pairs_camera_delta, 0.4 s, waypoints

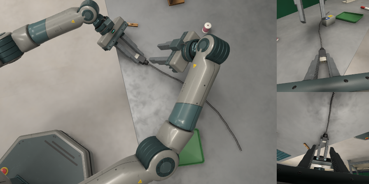R 69 -139 893, -52 -9 85, -51 83 -22, 50. L -2 -142 1007, 68 57 46, -53 82 -22, 25. Camera 955, 0 -26 -97

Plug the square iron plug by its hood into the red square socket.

R: position x=+7 y=-4 z=-3 rotation rx=-1.5 ry=+2.6 rz=+0.5 | L: position x=+0 y=-9 z=-46 rotation rx=+5.9 ry=+1.6 rz=-2.3 grip=-10
